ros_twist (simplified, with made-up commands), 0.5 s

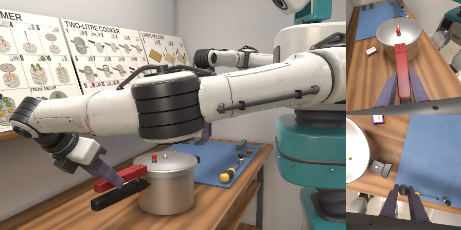R 352 -223 172, -1 -1 -100, -11 -99 1, 25. L 520 160 141, -25 -66 -71, -94 35 0, 30. Base. Camera 194 789 412, 26 -95 -16, -97 -26 -3

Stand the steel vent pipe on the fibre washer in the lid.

right_twist: {linear: {x: 0.109, y: 0.228, z: 0.050}, angular: {x: 0.01, y: 0.00, z: 1.30}}
right_gripper: {position: 0.000}
left_twist: {linear: {x: 0.000, y: 0.000, z: 0.000}, angular: {x: 0.00, y: 0.00, z: 0.00}}
left_gripper: {position: 0.000}
cmd_vel: {linear: {x: 0.000, y: 0.000}, angular: {z: 0.000}}
